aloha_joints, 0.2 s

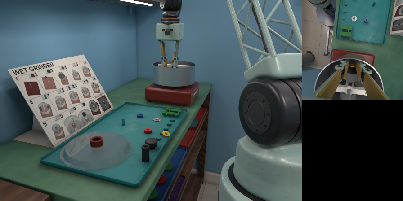R joints 53 30 100 0 50 36, 482 -605 167, 0 0 -100, 100 2 0, 29. Torso joints 22. Base. Camera 114 549 408, 36 -88 -31, -93 -38 0
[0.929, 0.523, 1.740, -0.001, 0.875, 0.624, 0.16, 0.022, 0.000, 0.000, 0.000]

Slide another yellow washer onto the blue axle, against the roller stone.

[0.934, 0.528, 1.728, 0.000, 0.882, 0.619, 0.15, 0.022, 0.000, 0.000, 0.000]
